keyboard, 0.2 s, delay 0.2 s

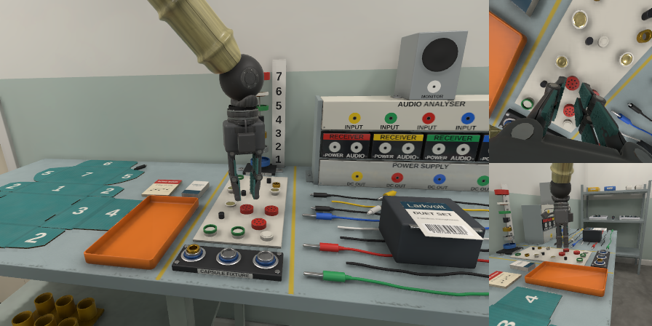R -5 250 582, 1 100 -1, 99 0 14, 26. Base. Camera 316, -1 31 95, 100 3 0

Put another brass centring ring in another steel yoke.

> d22 f1 w39 q4
